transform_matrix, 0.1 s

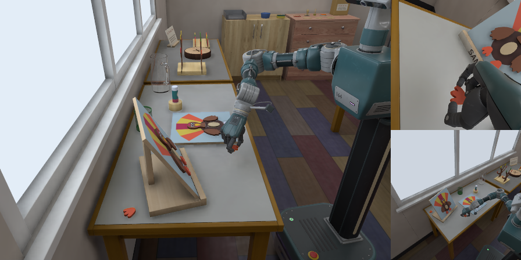R 502 -21 50, 0 0 -100, 73 68 0, 20, tips 17 22 107, 17 69 108, 6 45 62, -10 42 56, -22 42 51. Base. Camera 807 847 685, -15 -85 -51, -98 18 -1
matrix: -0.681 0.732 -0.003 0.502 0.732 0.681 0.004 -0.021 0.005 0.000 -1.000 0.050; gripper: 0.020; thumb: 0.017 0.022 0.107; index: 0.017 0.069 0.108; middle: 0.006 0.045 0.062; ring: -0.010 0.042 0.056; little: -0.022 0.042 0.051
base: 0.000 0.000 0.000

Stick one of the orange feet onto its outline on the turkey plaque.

matrix: -0.819 0.574 -0.008 0.489 0.574 0.819 0.001 -0.091 0.008 -0.004 -1.000 0.050; gripper: 0.005; thumb: 0.017 0.028 0.105; index: 0.018 0.063 0.106; ring: -0.010 0.043 0.056; little: -0.021 0.042 0.050
